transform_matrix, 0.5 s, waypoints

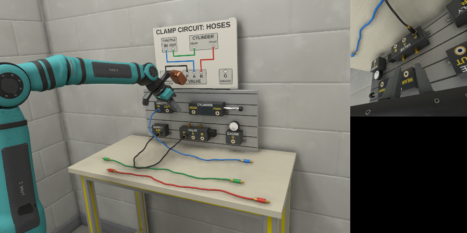R 768 36 219, 61 -13 -78, 20 98 -1, 26. Camera -77 -859 500, 66 71 -25, 72 -69 -7
matrix: -0.769 0.204 0.606 0.768 0.156 0.979 -0.132 0.036 -0.620 -0.007 -0.785 0.219; gripper: 0.026

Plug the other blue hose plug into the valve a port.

matrix: -0.518 0.731 0.445 0.808 0.502 0.681 -0.534 -0.127 -0.693 -0.053 -0.719 0.168; gripper: 0.029
